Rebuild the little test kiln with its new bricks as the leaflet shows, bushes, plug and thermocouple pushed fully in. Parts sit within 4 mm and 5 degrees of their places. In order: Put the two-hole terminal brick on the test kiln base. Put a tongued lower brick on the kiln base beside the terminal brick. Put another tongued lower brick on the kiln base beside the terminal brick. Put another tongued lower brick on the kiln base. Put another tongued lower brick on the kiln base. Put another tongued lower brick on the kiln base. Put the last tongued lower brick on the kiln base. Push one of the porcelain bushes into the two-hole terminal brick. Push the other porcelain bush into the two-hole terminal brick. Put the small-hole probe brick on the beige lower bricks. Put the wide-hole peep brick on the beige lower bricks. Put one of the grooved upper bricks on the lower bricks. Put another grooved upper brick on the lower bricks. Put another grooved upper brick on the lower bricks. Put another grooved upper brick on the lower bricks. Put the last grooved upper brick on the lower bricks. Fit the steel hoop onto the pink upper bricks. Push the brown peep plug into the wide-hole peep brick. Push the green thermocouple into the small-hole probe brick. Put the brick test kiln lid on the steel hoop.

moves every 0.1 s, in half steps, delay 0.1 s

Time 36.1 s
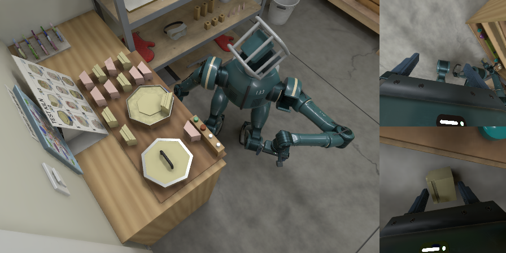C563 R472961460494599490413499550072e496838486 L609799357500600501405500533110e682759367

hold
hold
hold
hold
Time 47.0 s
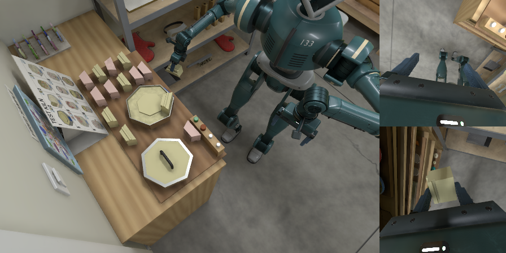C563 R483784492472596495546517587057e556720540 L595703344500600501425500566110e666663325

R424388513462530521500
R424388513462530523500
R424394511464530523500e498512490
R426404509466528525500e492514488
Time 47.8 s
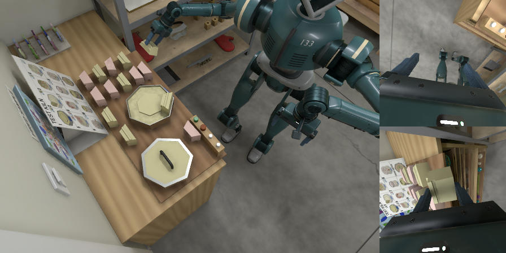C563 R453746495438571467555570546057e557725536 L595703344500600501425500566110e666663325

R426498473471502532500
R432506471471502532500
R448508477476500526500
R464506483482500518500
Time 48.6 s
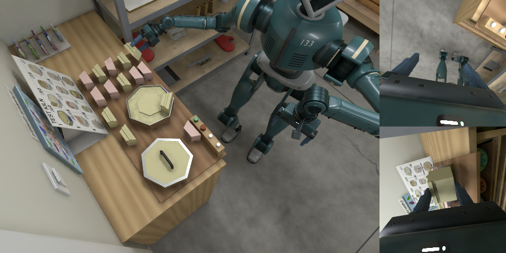C563 R435747488421540453533592523057e552735524 L595703344500600501425500566110e666663325

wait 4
R500498498
hold
hold
R502498500
hold
R500500500
R498510498
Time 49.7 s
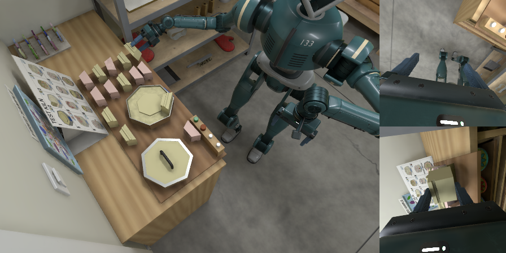C563 R435746488421539453532592523057e552736524 L595703344500600501425500566110e666663325

R496518496
R494526494500500502500
R494528494
R494526496
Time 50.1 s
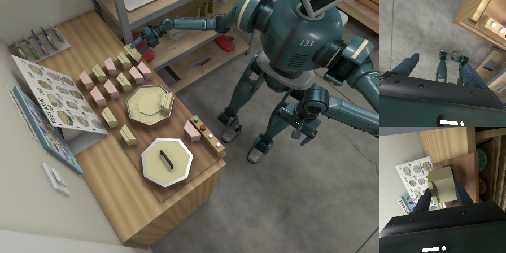C563 R434750487421539453532592523057e552736522 L595703344500600501425500566110e666663325

R498520498
R500516498
R500512500
hold
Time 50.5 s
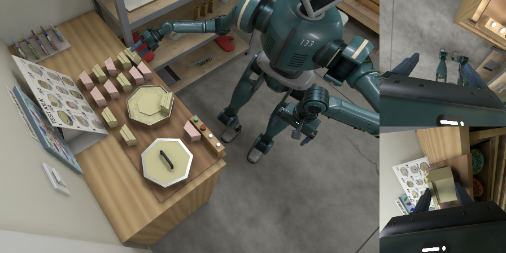C563 R433755487420539453532592523057e552738521 L595703344500600501425500566110e666663325

hold
hold
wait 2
R500500500498498500510
R500500500498498500507
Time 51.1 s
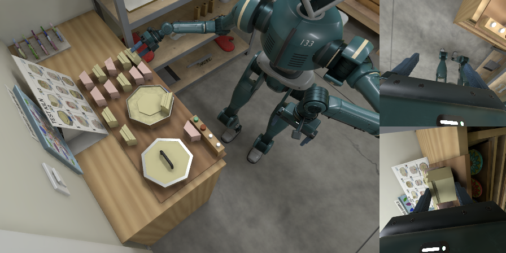C563 R433755487420539453532592523057e552738521 L595703344500600501425500566110e666663325

R500500500500500502500
hold
R502500500
R506496504
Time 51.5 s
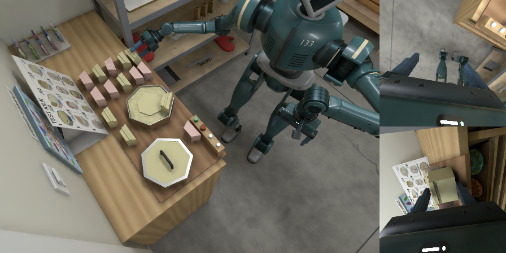C563 R433755487420538453531592522063e552738521 L595703344500600501425500566110e666663325

R512494506
R514494508
R514494510
R516492510
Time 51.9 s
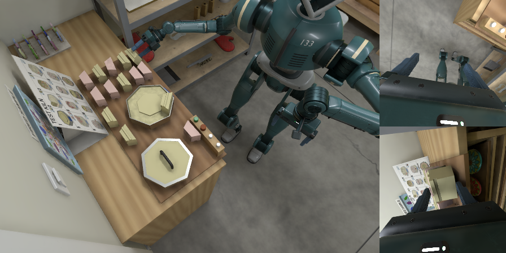C563 R435754488420538453531592523064e554738521 L595703344500600501425500566110e666663325

R522488514
R532482519
R534466519
R532446513
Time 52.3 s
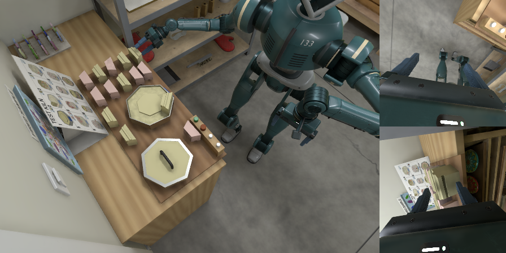C563 R440752491420538453531592522064e559737524 L595703344500600501425500566110e666663325

R522434500494500502500
R512432482486502506500e508498504
R503420464476502512500e502508490
R503396446468502519500
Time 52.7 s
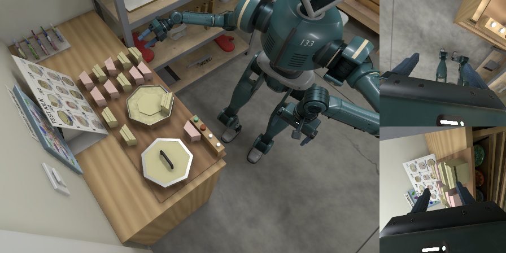C563 R445739491419534452529594518064e563735527 L595703344500600501425500566110e666663325

R503376434464502523500
R505368432462504523500
R505366432460504523500
R507366432462502523500
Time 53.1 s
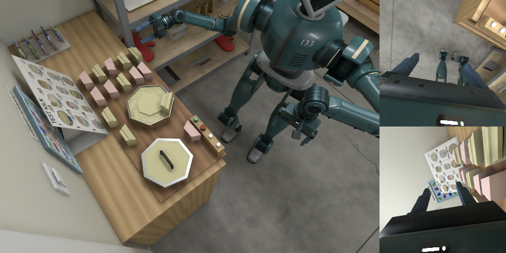C563 R446711477415506448513599490064e558742516 L595703344500600501425500566110e666663325

R507366432462502523500
R507368434462502525500
R511388438466502523500
R515414442472502520500
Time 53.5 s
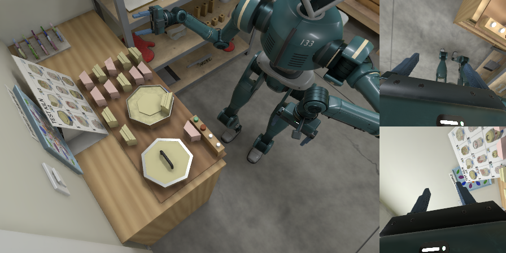C563 R447686464415481451498594466064e549747502 L595703344500600500425500566110e666663325

R521444444488498524500
R529466440511490534500
R543482423529486546500e494470604
R558496401537482557500
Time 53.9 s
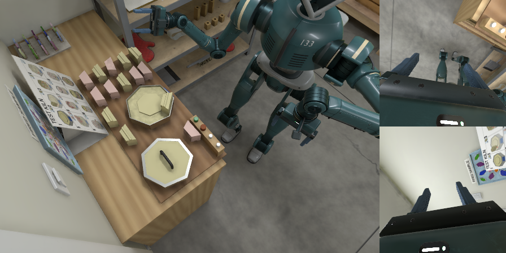C563 R452672451422461451481589459064e545748492 L595703344500600501425500566110e666663325

R570506385537480565500
R576512377537478569500e414372625
R580514373535476573500e397378564
R586516369533474579500
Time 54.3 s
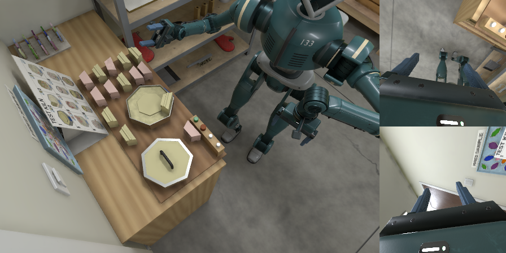C563 R465672428451448430445581478064e535730521 L595703344500600501425500566110e666663325

R588516373531476580500
R582516383527478578500e409434451
R574516393523480576500e427460435
R568520401519480576500e437466429
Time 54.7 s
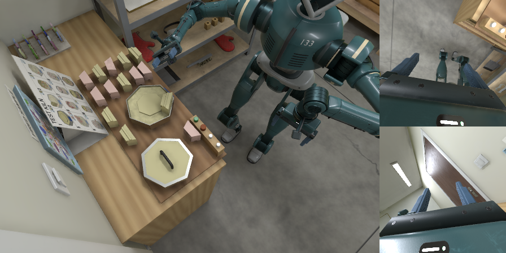C563 R483676401494450414412544480064e514712518 L595703344500600500425500566110e666663325

R563526413519478574500e443460431
R547534439533474557500
R531544465551474541500
R516554494565474535500
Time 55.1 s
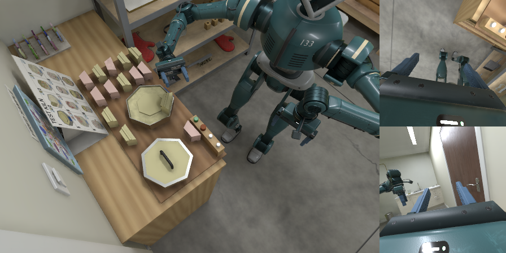C563 R496682383530472409405501468064e502703504 L595703344500600500425500566110e666663325

R506564514573472537500
R496572526577472541500
R494574530575472545500
R495572532573472549500
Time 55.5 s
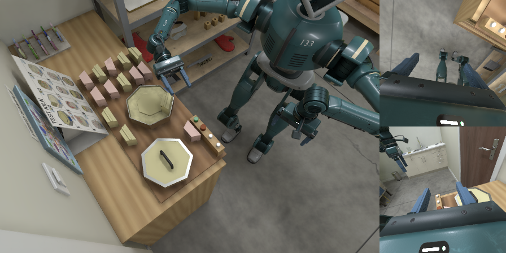C563 R498695384548528417414498449064e496686501 L595703344500600500425500566110e666663325

R493570534569472553500
R489568536565472557500
R485564536563470561500
R485558536557470561500
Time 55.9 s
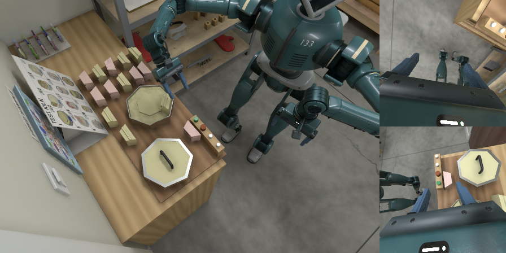C563 R496710392541579454427499432064e492679489 L595703344500600500425500566110e666663325

R485554532551472561500
R486540524539478549500
R490526516525484534500
R496514508512490518500
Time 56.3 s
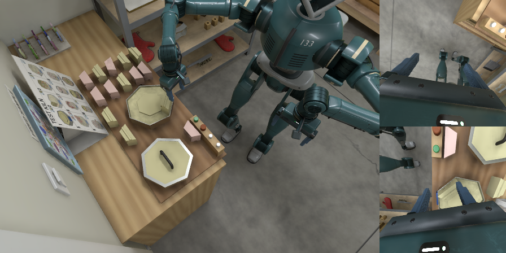C563 R493721399508599493441499419064e492674477 L595703344500600501425500566110e666663325

R500506504
hold
hold
hold
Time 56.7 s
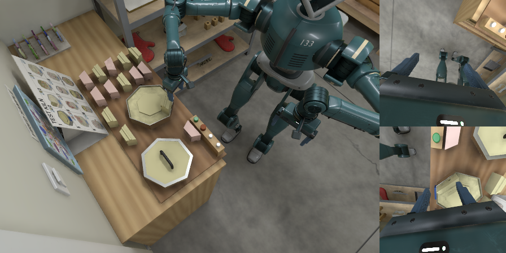C563 R492723400500600499445499417064e492674475 L595703344500600501425500566110e666663325

hold
hold
R502502500
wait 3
R494498508502492500493
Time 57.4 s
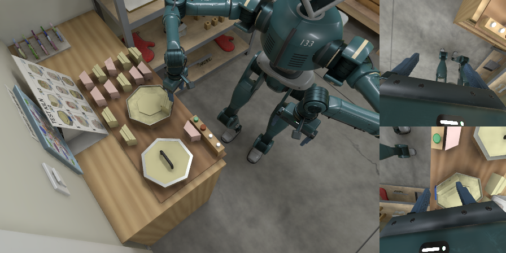C563 R492723400500600499445499417064e492674475 L595703344500600501425500566110e666663325

R486498520502482500500
R475496536500470500500
R469496549500460500500
R471496546500460500500
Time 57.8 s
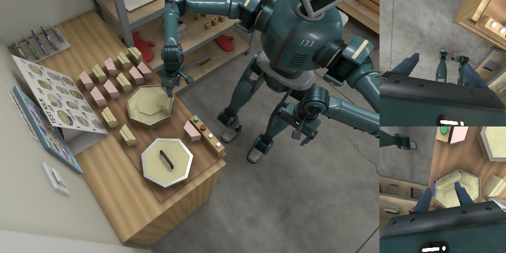C563 R489722405500600499459500409057e492674479 L595703344500600501425500566110e666663325

R475498540500462500500
R469500547500454500500
R459500561500440500500
R447500577500424500500
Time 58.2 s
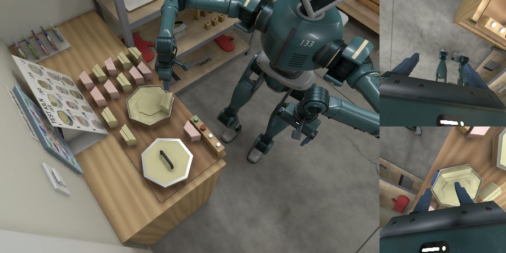C563 R482722416500600499491499400057e492675488 L595703344500600501425500566110e666663325

R439498591500414500500
R438500595500410500500
R438502595500410500500
R439506589500416500500
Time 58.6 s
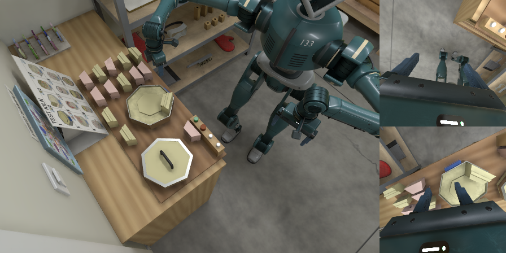C563 R470722435500600499551499414057e496675503 L595703344500600501425500566110e666663325

R443514583500420500500
R443530583500418502500
R441546589500414502500
R437554591500412500500
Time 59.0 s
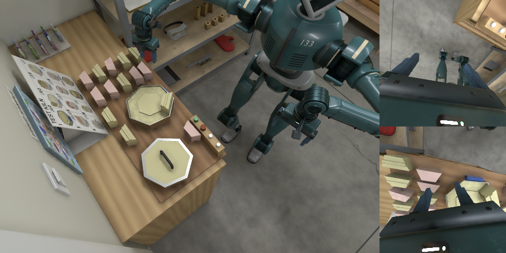C563 R457727453500600499591499458057e501676513 L595703344500600501425500566110e666663325

R435556593500410500500
R435556593500410502500
R439554591500412502500
R447546581500422500500
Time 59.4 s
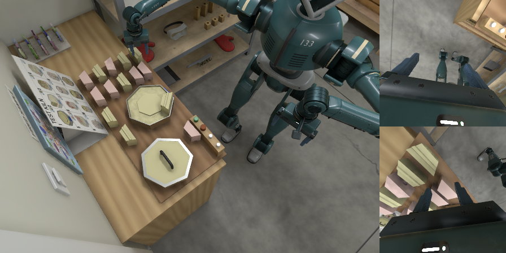C563 R444738473500600499598500521057e504678519 L595703344500600501425500566110e666663325

R457538565500436500500
R469526543500454502500
R480516526502472502500
R492506512
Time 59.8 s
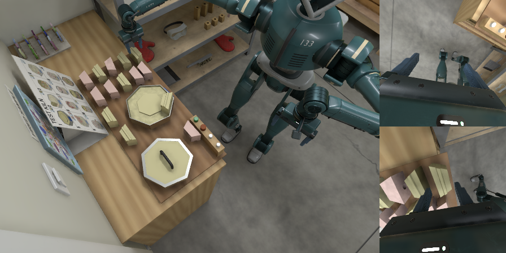C563 R436746486500600499581501559057e503679518 L595703344500600501425500566110e666663325

R498502504500496500500
hold
hold
hold
R500512500
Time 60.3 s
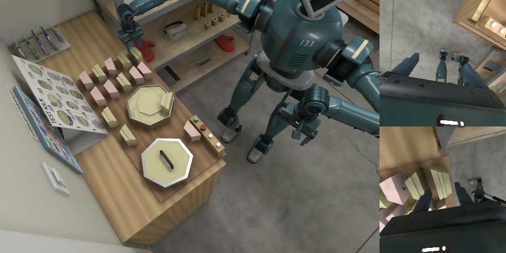C563 R435746487500600499579501562057e503679517 L595703344500600501425500566110e666663325

R500524502500500502500
R500534502
R502538500
R502538500
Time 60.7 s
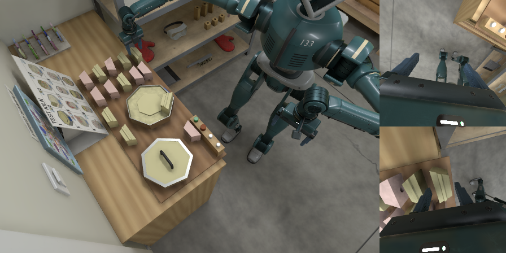C563 R435750487499600499579501562057e503680517 L595703344500600501425500566110e666663325

R500530500
R500516500
R500504500
hold
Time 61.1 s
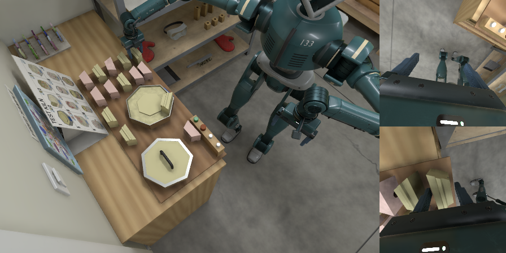C563 R435757487499600499579501562057e502681516 L595703344500600501425500566110e666663325

R500500500500500500473
hold
hold
hold
hold
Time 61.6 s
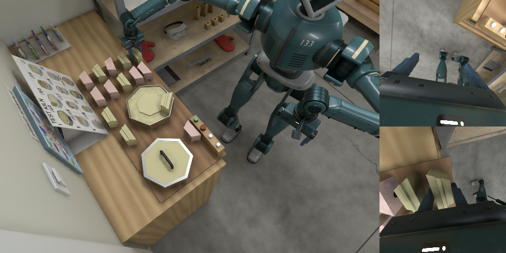C563 R435757487499600499579501562040e502681516 L595703344500600501425500566110e666663325

hold
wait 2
R500484500
R500464500
R500436500
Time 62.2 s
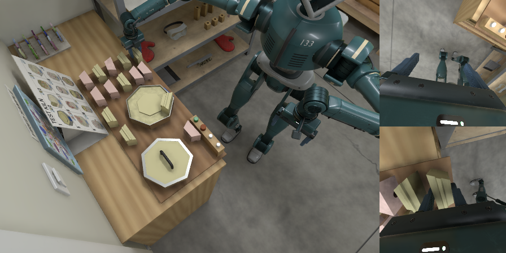C563 R435756487499600499579501562040e502681516 L595703344500600501425500566110e666663325

R500418498
R504426486500496500500
R510446472500488500500
R521458442500476500500
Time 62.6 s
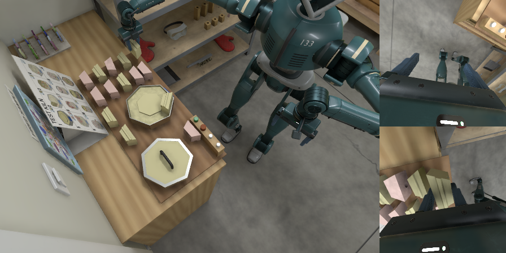C563 R436741486499600499578501563040e504678519 L595703344500600501425500566110e666663325

R531458415500466500500
R536454395500458500500
R540452387500454500500
R542452383500452498500
